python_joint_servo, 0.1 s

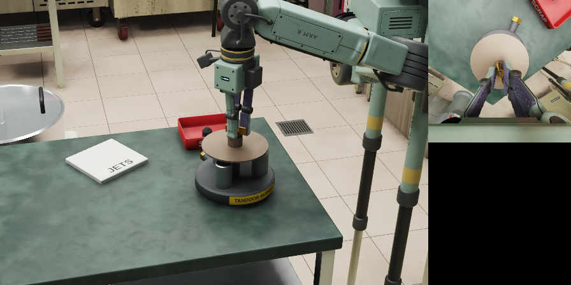R joints -93 110 69 90 69 109 36, 580 339 137, 0 0 -100, -65 -76 0, 14. Torso joints 547. Base. Camera 784 1562 803, -11 -86 -49, -99 13 0
arm.servo_j([-1.620, 1.924, 1.209, 1.577, 1.197, 1.906, 0.622])
arm.gripper.move(0.014)
torso.move(0.547)
base.move(0.000, 0.000, 0.000)

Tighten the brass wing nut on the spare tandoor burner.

arm.servo_j([-1.615, 1.924, 1.204, 1.571, 1.198, 1.911, 1.095])
arm.gripper.move(0.000)
torso.move(0.546)
